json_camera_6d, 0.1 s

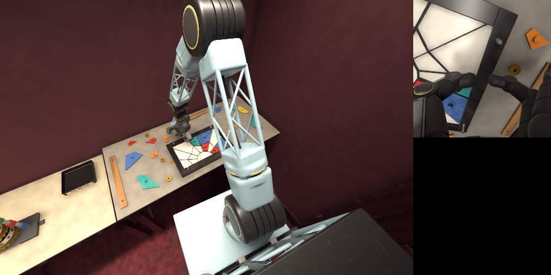R -149 0 1004, -2 61 79, -72 -56 41, 20, tips 0 -23 157, 30 120 161, 0 20 160, -30 124 158. Base. Head -24 52. Camera 1705, 0 -62 -79
{"arm": {"position": [-0.149, 0.000, 1.004], "rotation": [-0.697, 0.562, -0.444, -0.717, -0.562, 0.414], "gripper": 0.020, "thumb": [0.000, -0.023, 0.157], "index": [0.030, 0.120, 0.161], "middle": [0.000, 0.020, 0.160], "ring": [-0.030, 0.124, 0.158]}, "base": [0.000, 0.000, 0.000], "head": [-0.412, 0.905]}

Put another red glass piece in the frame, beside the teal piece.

{"arm": {"position": [-0.209, -0.007, 1.004], "rotation": [-0.520, 0.671, -0.529, -0.854, -0.423, 0.303], "gripper": 0.020, "thumb": [0.000, -0.023, 0.158], "index": [0.030, 0.125, 0.157], "middle": [0.000, 0.020, 0.160], "ring": [-0.030, 0.124, 0.157]}, "base": [0.000, 0.000, 0.000], "head": [-0.413, 0.905]}
